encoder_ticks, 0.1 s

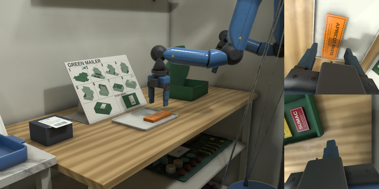R joints -3 -11 119 -1 -93 3, 416 -200 962, 26 0 -97, 0 -100 0, 0. L joints 35 6 91 0 -97 53, 400 443 901, 0 0 -100, 100 -3 0, 69. Torso joints 816. Base. Camera -331 1520 1255, 59 -77 -24, -79 -61 0
2012,1919,3401,2038,994,2081,0,2450,2113,3087,2048,944,2648,69,816,0,0,2048

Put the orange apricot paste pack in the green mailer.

2012,1919,3401,2038,994,2081,0,2450,2115,3041,2048,987,2648,69,816,0,0,2048
